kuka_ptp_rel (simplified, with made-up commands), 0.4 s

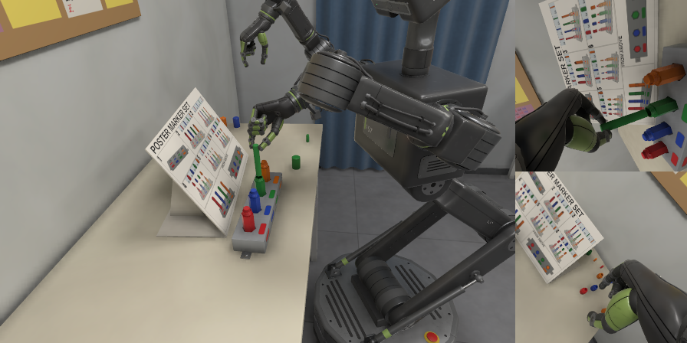R joints 128 87 -75 109 97 -103 19, 339 -425 306, 1 -1 -100, 100 9 1, 27, tips 15 18 125, 15 76 126, 7 44 74, -10 40 66, -21 39 60. L joints 119 -2 -99 114 58 -103 51, 420 -36 194, 56 64 -53, -74 67 2, 3, tips 16 -35 125, 15 -61 125, 7 -45 66, -10 -42 59, -21 -41 54. Torso joints 278. Base. Camera 544 728 599, -13 -84 -53, -98 20 -8

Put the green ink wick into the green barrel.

R: PTP_REL {A1 0.03, A2 -0.04, A3 0.02, A4 -0.03, A5 0.01, A6 -0.05, A7 0.01}
L: PTP_REL {A1 -6.84, A2 -0.40, A3 0.42, A4 0.88, A5 -5.80, A6 -4.17, A7 -0.09}
L: GRIP(0.0)
